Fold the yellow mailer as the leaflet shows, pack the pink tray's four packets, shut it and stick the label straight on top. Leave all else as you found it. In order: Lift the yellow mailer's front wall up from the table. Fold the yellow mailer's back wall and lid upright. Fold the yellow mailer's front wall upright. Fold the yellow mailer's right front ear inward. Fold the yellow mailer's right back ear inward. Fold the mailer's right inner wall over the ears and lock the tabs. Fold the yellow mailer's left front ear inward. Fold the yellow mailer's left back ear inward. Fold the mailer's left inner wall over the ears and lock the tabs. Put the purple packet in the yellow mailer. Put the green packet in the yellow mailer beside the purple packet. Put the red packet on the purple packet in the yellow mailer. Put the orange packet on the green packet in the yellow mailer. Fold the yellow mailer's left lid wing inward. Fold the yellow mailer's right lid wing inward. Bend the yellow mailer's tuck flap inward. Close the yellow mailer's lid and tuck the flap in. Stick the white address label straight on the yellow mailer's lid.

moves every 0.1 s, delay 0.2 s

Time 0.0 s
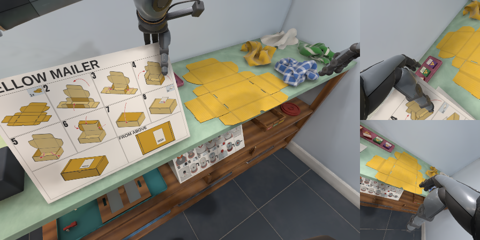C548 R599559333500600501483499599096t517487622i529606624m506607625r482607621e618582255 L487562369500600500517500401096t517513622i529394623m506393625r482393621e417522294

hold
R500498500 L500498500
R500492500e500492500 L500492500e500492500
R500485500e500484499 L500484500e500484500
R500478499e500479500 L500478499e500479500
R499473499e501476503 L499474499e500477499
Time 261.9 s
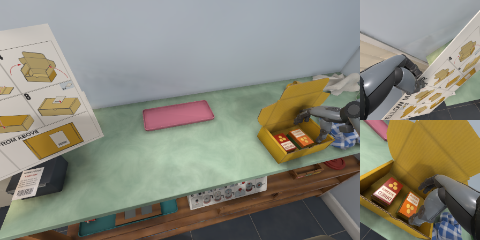C548 R621621351505600502471499596079t516500624i528594625m506595625r484589621e613594242 L390534318497595470542474413000t517461623i524447624m506449624r487450621e376521233

R485448488500500502500
R484447487500500502500e508485503
R483445487500500503500
R480442488500500503500
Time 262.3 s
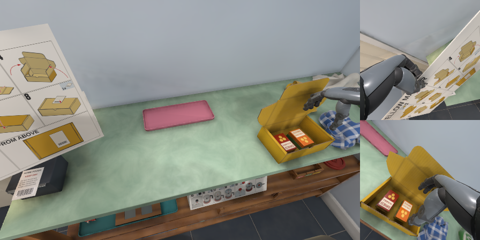C548 R616596346503600503471498596080t517498624i528595625m506595625r483595621e617587243 L390534318497595470542474413000t517461623i524447624m506449624r487450621e376521233

R479450494500500502500
R478462502501499502500
R470477516502498502500
R458487530503497502500
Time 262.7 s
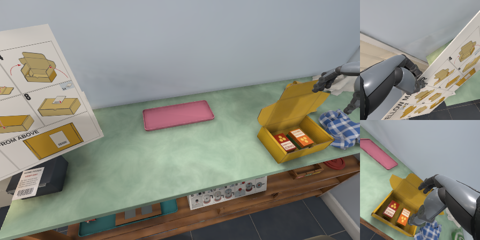C548 R607574343500600504471496596080t517498624i528595625m506595625r483595621e620581249 L390534318497595470542474413000t517461623i524447624m506449624r487450621e376521233

R449491537504496502500
R444492536504495503500
R441492533504495503500e500473528
R439491529505496502500
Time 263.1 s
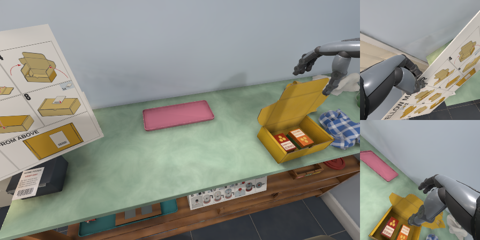C548 R589567355498600508466492594080t517498624i528595625m506595625r483595621e621572260 L390534318497595470542474413000t517461623i524447624m506449624r487450621e376521233

R437491525505496502500
R436491522505496503500
R453494515504497503500
R475497507503498502500
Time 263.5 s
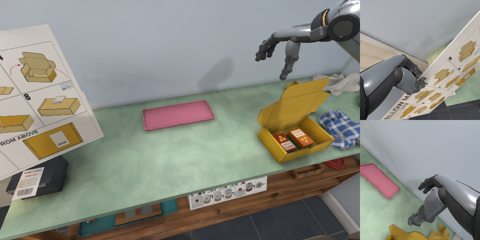C548 R566564367495599512461487591080t517498624i528595625m506595625r483595621e620561270 L390533318497596471542474413000t517461623i524447624m506449624r487450621e376521233

R492499502
R499499500
hold
hold
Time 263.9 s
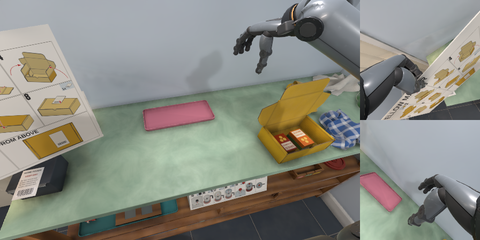C548 R553562371493599515459483590080t517498624i528595625m506595625r483595621e617558277 L390534318497595470542474413000t517461623i524447624m506449624r487450621e376521233

hold
R500500500
Rt500504500i500495500m500496500r500496500 L507499500
Rt500509500i499490500m500490500r501490500 L528501502499503500500
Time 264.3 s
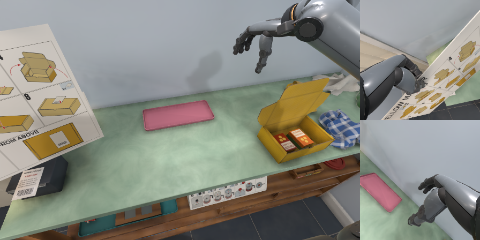C548 R553562371493599515459483590080t517498624i528595625m506595625r483595621e617558277 L390534318497595470542474413000t517461623i524447624m506449624r487450621e376521233

Rt500512500i499487500m500488500r501488500 L547504504498506500500
Rt500511500i499487500m500488500r501488500 L554505506498507500500
Rt500511500i499488500m500488500r501488500 L555505506498507500500
Rt500510500i499489500m500488500r501488500 L554504505498507499500
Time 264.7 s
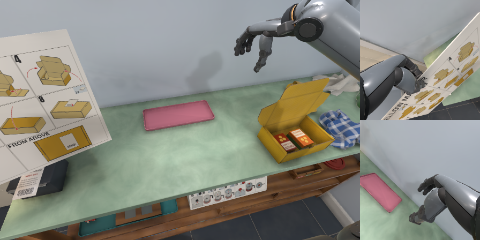C548 R553562371493599516459483590059t517508624i527583625m506585625r484584621e617558278 L403535319495595469537473411000t517461623i524447624m506449624r487450621e377519239

Rt500509500i500495500m500495500r500495500 L554504504498507499500m500514490r500503499e510491527
Rt500499500i500499500r500496500 L553505504498507499500e513490528
Rt500502500i500497500m500498500 L554505505498507500500e514491530
Ri500498500 L554504506498507499500e517491532
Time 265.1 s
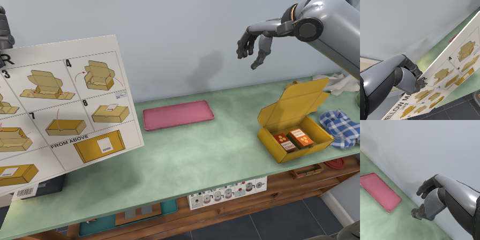C548 R553562371493599516459483590037t517519624i526572625m506573625r485573621e617558277 L423537321492594467528471409000t517461623i524447624m506449624r487451621e380517248

Rt500504500m500499500 L554504506498507499500
Rt500501500m500499500 L553505505498507499500
Rt500502500i500499500 L549507504499507499500
Ri500501500 L540510503499506500500
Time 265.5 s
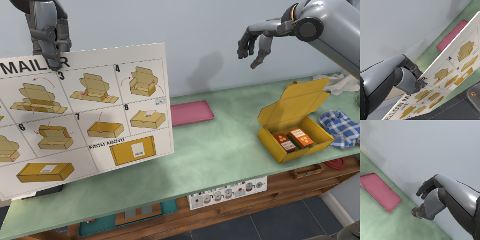C548 R553562371493599516459483590034t517520624i526570625m506571625r485571621e617558277 L446539323489593466518468407000t517461623i524447624m506449624r487451621e388513262

L530516502499504500500
Ri500501500 L519525501
L510532501500501499500e500507506
L503536500m500513492e496509502
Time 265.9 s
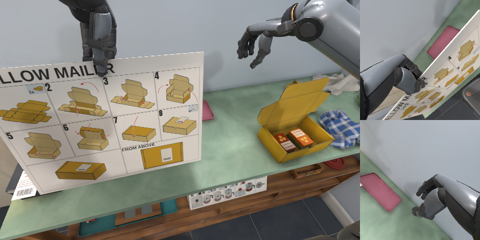C548 R553562371493599516459483590032t517522624i526571625m506571625r485571621e617558277 L464544324486593465510466407000t517461623i524447624m506449624r487451621e396512273

L500536499e495511502
L500536499e495512503
L500530499
L500517499
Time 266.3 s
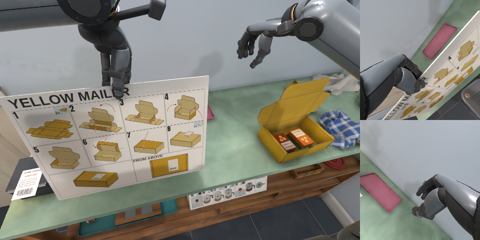C548 R553562371493599516459483590032t517522624i526571625m506571625r485571621e617558277 L467559325486593465509466406000t517461623i524447624m506449624r487451621e395516275

hold
hold
L500498500
hold
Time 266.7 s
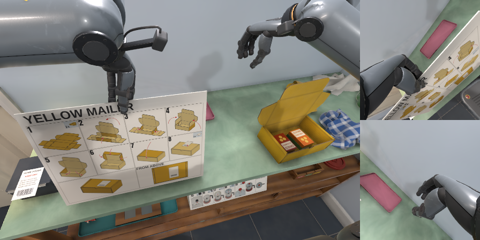C548 R553562371493599516459483590032t517522624i526571625m506571625r485571621e617558277 L467568324486593465509466406000t517461623i524447624m506449624r487451621e394519275

hold
L499499501
hold
hold
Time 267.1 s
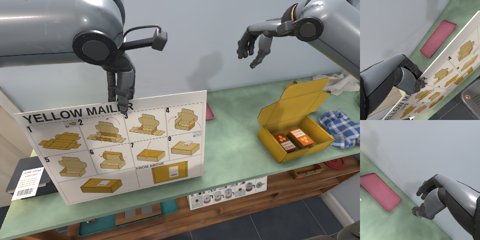C548 R553562371493599516459483590032t517522624i526571625m506571625r485571621e617558277 L467568324486593465509466406000t517461623i524447624m506449624r487451621e394519275

L500507497500500498500
L501515495501501496500
L500516497
L499511502500500499500
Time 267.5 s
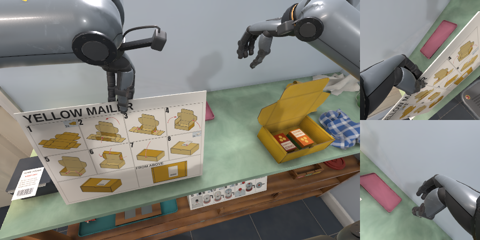C548 R553562371493599516459483590032t517522624i526571625m506571625r485571621e617558277 L467569324487593465509466406000t517461623i524447624m506449624r487451621e393519275

L498507508
L497506513
L497505514
L497505514
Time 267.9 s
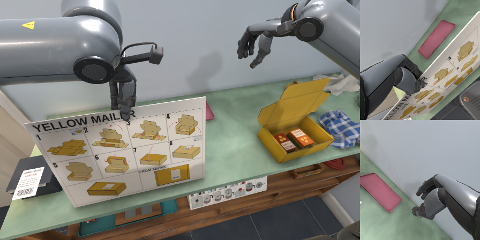C548 R553562371493598516459483590032t517522624i526571625m506571625r485571621e617558278 L467574325490593466508466406000t517461623i524447624m506449624r487451621e392522275

L496505514
L496506514
L497507514
L497508513
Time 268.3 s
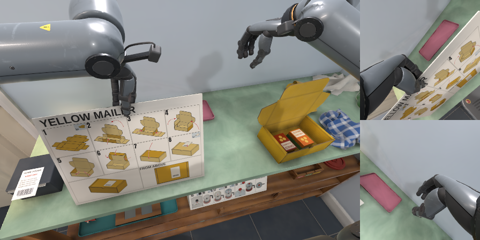C548 R553562371493598516459483590032t517522624i526571625m506571625r485571621e617558277 L465577332490593466508466406000t517461623i524447624m506449624r487451621e393524277

L498506510
L499504505
Lm500513492r500505498
hold
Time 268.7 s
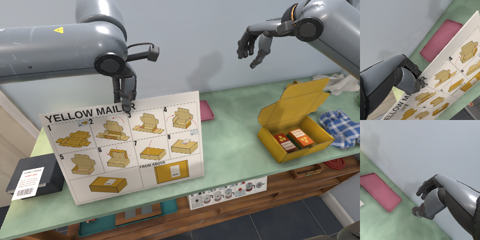C548 R553562371493599516459483590032t517522624i526571625m506571625r485571621e617558277 L464580337490593465507466406000t516461623i524447624m506449624r487450622e394526279

hold
hold
L500500500
hold
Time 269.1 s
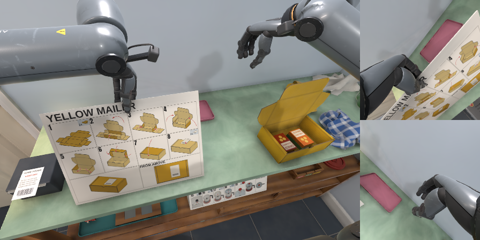C548 R553562371493599516459483590032t517522624i526571625m506571625r485571621e617558277 L464580338490593466507466406000t516461623i524447624m506449624r487450622e394526280

L500500499
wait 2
L500500500
L500501500t504477490i499513494m500510495r500504498
L500501501t501492497i500505498m500503498r500501499
L499501502t500501500i500499500m500499500r500499500
L499501502t500501500i500499500m500499500r500499500
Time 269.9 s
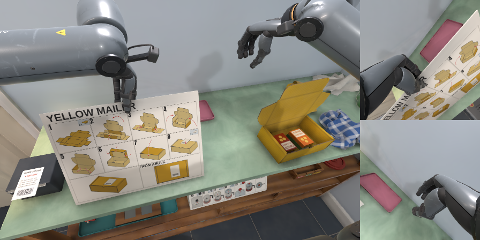C548 R553562371493599516459483590032t517522624i526571625m506571625r485571621e617558277 L464580338490593466507466406000t517461623i524447624m506449624r487450622e394527280

L499501502t500501500i500498500m500498500r500498500
L499501503t500502500i500498500m500498500r500498500
L499500503t500505500i501494500m500493500r499493500
L499493505t500511500i501487500m500487499r499488500e502495500
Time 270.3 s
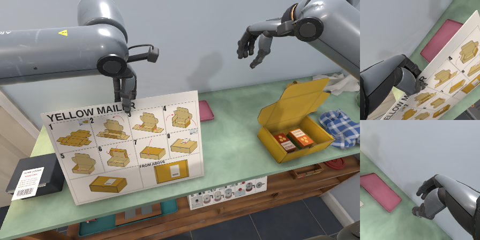C548 R553562371493599516459483590032t517522624i526571625m506571625r485571621e617558277 L463581339490593466508466406003t516464623i524444624m506446624r487447622e394527280

L499486507t500512501i502484500m500486500r499484500e503493500
L498480509i501490500m500489500r499489499e504492500
L497477510i500497500r499493499
L492476510501500500500m500498500
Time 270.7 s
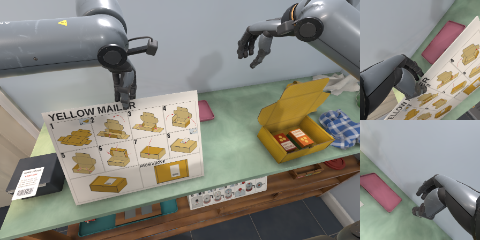C548 R553562371493598516459483590032t517522624i526571625m506571625r485571621e617558278 L463576342490593466508466406029t516476624i526429624m506431624r486432622e395525280

L486477509503501499500
L473481505510503497500
L460486501517505495500
L451489498520507495500
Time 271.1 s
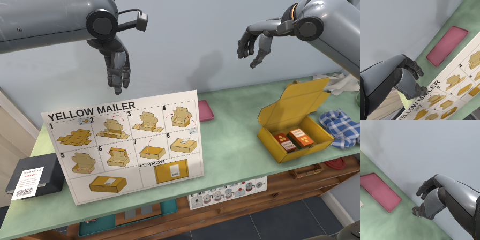C548 R553562371492599515459483590032t517522624i526571625m506571625r485571621e617558277 L456566346491596472505472404032t516477624i526430624m506429624r485429621e392523276

L448490497521507495500e465506438
L448490498521507495500
L452491498519506495500
L470495499512504497500
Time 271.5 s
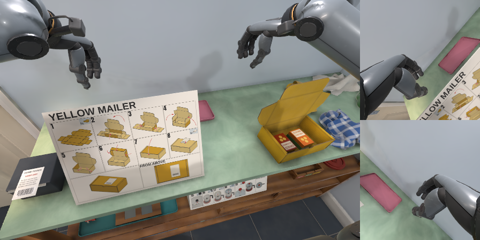C548 R553562371493598516459483590032t517522624i526571625m506571625r485571621e618558278 L438563347497600499495499400032t516477624i526430624m506429624r485429621e380526258

hold
hold
L501500502
hold
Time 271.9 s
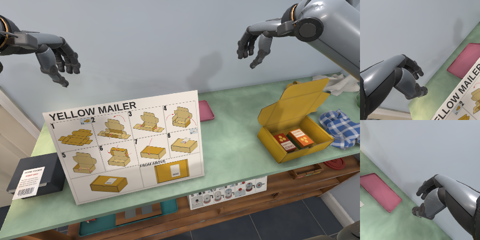C548 R553562371493598516459483590032t517522624i526571625m506571625r485571621e617558278 L428561347501599514490514401032t516477624i526430624m506429624r485429621e374527241

B499500503
B498500509
L500500499 B496500516
B495500523
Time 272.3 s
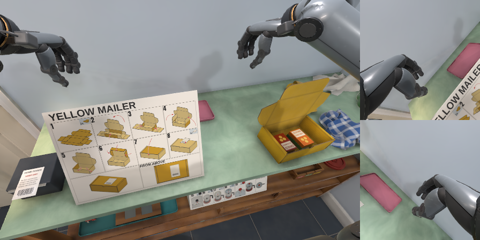C548 R553562371493598516459483590032t517522624i526571625m506571625r485571621e617558277 L428561347501599514490514401032t516477624i526430624m506429624r485429621e374527241

L499500499 B493500529
B492500535
R498499499 L499500499 B490500540
B489499545
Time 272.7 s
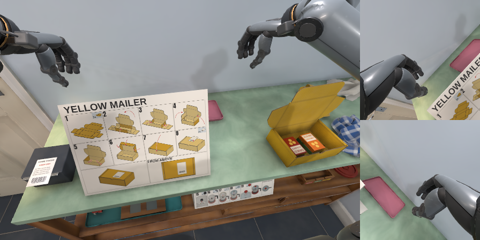C548 R553562371493599516459483590032t517522624i526571625m506571625r485571621e617558277 L428561347501599513491513401032t516477624i526430624m506429624r485429621e374527241

R499500500 B488499550
L499500499 B487499555
L499500499 B485499559
B484499564
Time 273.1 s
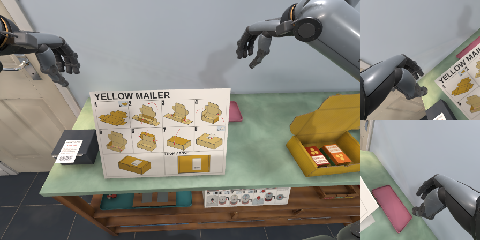C548 R552562371493599516459483590032t517522624i526571625m506571625r485571621e617558278 L427561347501599513491514401032t516477624i526430624m506429624r485429621e374527241

L500499498501499500500 B483499569
B482499573
B482499576
R499500500500499500500 B481498579
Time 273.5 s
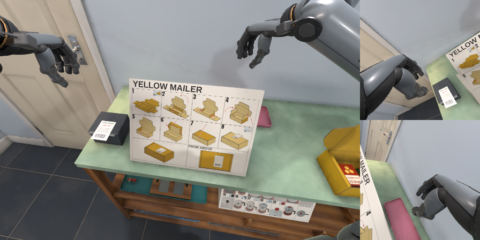C548 R552562371493599516459483590032t517522624i526571625m506571625r485571621e619558275 L427561347501599514491514401032t516477624i526430624m506429624r485429621e375527245

B480498581
B480498581
L500499499 B480498582
R501499499 B479498584
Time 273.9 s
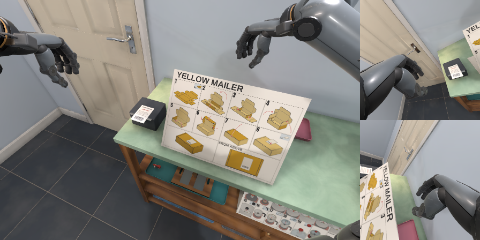C548 R552562372493599515458483589032t517522624i526571625m506571625r485571621e617558278 L427561347501599514491514401032t516477624i526430624m506429624r485429621e375527240

B479498585
B479498586
B479498586
B479498585
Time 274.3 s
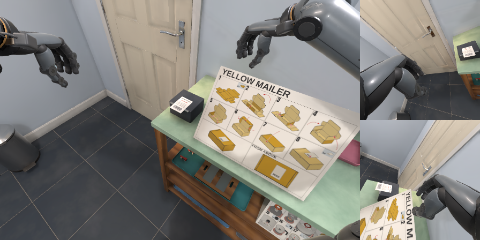C548 R552562371492599515458483589032t517522624i526571625m506571625r485571621e617558278 L427561347501599514491514401032t516477624i526430624m506429624r485429621e374527240

B480498582
B480498580
B481498579
B481498577
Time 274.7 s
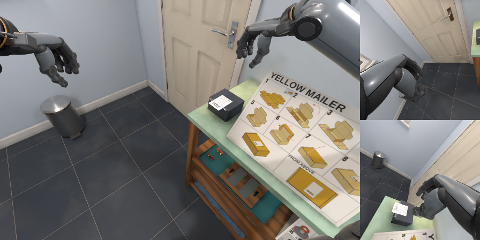C548 R552562372493599515458483589032t517522624i526571625m506571625r485571621e619558276 L427561347501599514491514401032t516477624i526430624m506429624r485429621e375527245

B482498574
B483498570
B484498566
B485498562
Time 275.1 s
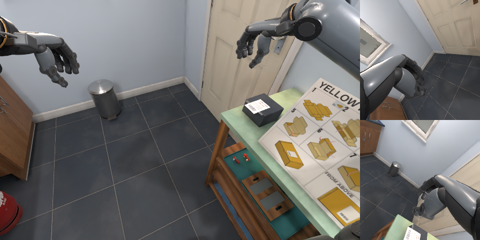C548 R552562372493599515458483589032t517522624i526571625m506571625r485571621e617558278 L427561347501599514491514401032t516477624i526430624m506429624r485429621e375527240

B486498557
R501500500 B488498551
L501500501 B489499547
B490499542
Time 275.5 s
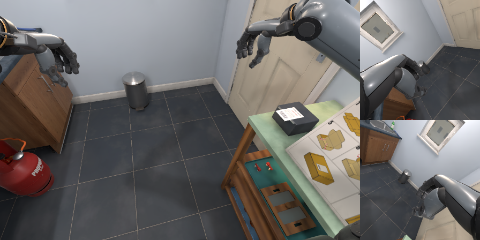C548 R552562371493599515458483589032t517522624i526571625m506571625r485571621e618558277 L427561347501599514491514401032t516477624i526430624m506429624r485429621e375527243

R501501500 B491499537
B493499531
R501500500 B495499525
L501500501 B496499520
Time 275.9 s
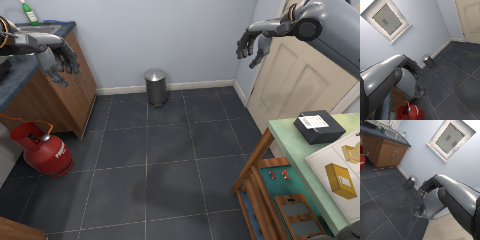C548 R552562371493599515458483589032t517522624i526571625m506571625r485571621e618558277 L427561347501599514491514401032t516477624i526430624m506429624r485429621e375527242

R501500501500501500500 B497499514
R501500500 L501500501 B498499507
L501500500500501500500 B497499501
B491499495
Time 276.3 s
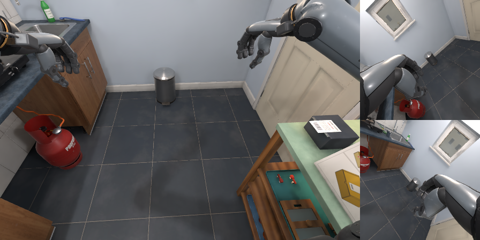C548 R553562371493599516459483590032t517522624i526571625m506571625r485571621e617558278 L427561347501599514491514401032t516477624i526430624m506429624r485429621e374527241

R501499499 B481499488
B472500479
L502497495 B464500468
R503498496 L503497496500500500500 B456501461
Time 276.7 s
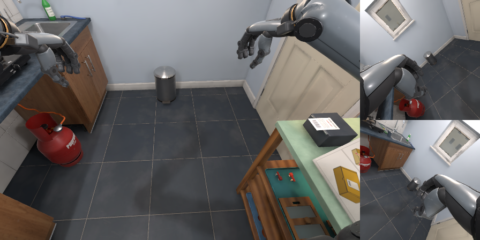C548 R553563371493599515459483590032t517522624i526571625m506571625r485571621e617558278 L428562347501599514491514401032t516477624i526430624m506429624r485429621e374527240

B448502457
L501499499 B442503453
B437504452
B433504451
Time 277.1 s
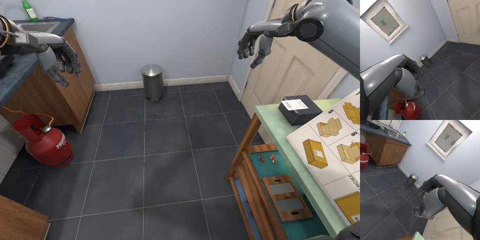C548 R553563371493599515459483590032t517522624i526571625m506571625r485571621e617558276 L428561347501599514491514401032t516477624i526430624m506429624r485429621e374527240

B431505452
B430505453
B429505454
B430505457
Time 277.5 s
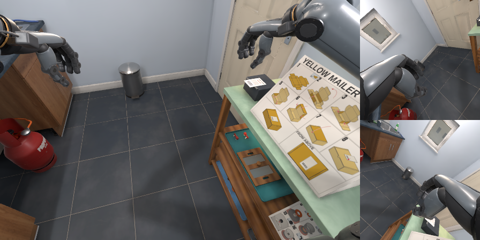C548 R553562371493598516459483590032t517522624i526571625m506571625r485571621e615558283 L428561347501599514491514401032t516477624i526430624m506429624r485429621e373527243

R499499499 B432505459
B436504463
B440504468
B447503472
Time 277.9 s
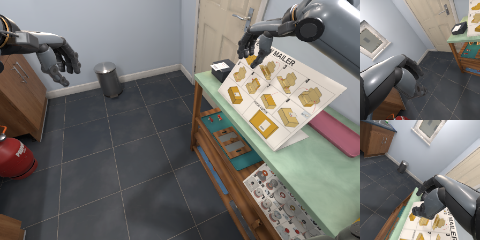C548 R553562371493598516459483590032t517522624i526571625m506571625r485571621e615558283 L428561347501599514491514401032t516477624i526430624m506429624r485429621e373527243

R498501502 B454503476
B461503481
B469502485
R499501502 L498501502 B477502491
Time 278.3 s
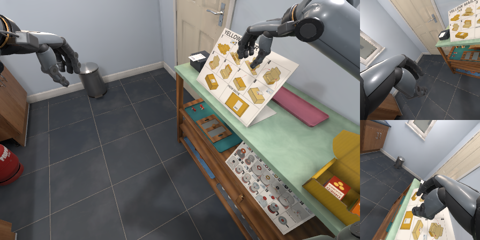C547 R553562371493598516459483590032t517522624i526571625m506571625r485571621e616558281 L428561347501599514491514401032t516477624i526430624m506429624r485429621e374527243

B487502497
B495502499
R498501503 B500502495
B501502486
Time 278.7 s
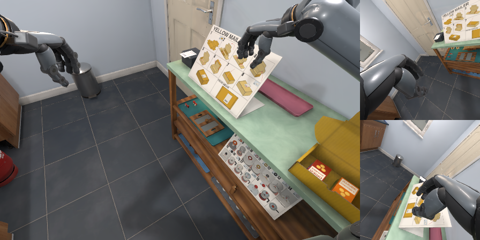C547 R553562371493598516459482590032t517522624i526571625m506571625r485571621e617558278 L428561347501599514491514401032t516477624i526430624m506429624r485429621e374527242

B502502474
R503499498 L503499499 B502502464
B502502456
B502502450
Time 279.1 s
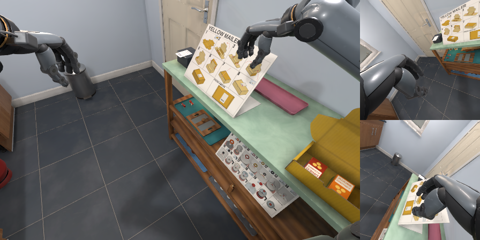C548 R553562371493599516459483590032t517522624i526571625m506571625r485571621e617558277 L428561347501599514491514401032t516477624i526430624m506429624r485429621e375527241

B503502446
R500500500 L500500500 B504502439
R501500500 B504502432
B504501426
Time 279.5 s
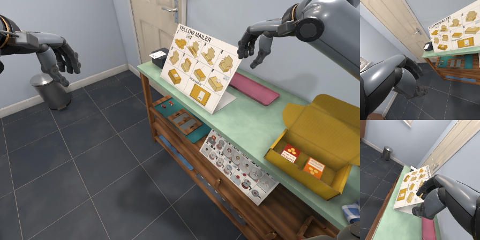C548 R553562371493599516459483590032t517522624i526571625m506571625r485571621e616558280 L428561347501599514491514401032t516477624i526430624m506429624r485429621e374527238

L502499500 B504501422
B505501419
B505501416
R500500499 L500500500 B505501413
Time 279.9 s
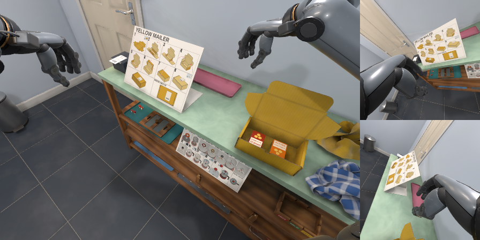C548 R553562371493599516459483590032t517522624i526571625m506571625r485571621e616558280 L428561347501599514491514401032t516477624i526430624m506429624r485429621e374527237

B505501412
B505501413
B505502414
B506502416
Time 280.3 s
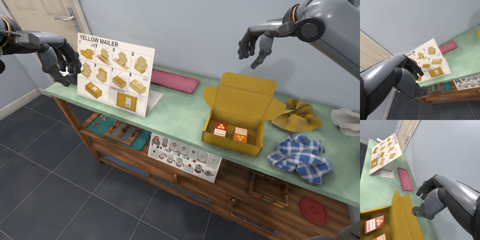C548 R553562371493599516459483590032t517522624i526571625m506571625r485571621e617558277 L428561348501599514491514401032t516477624i526430624m506429624r485429621e374527241

B506502419
B506502422
B505502427
L500500499 B505502433
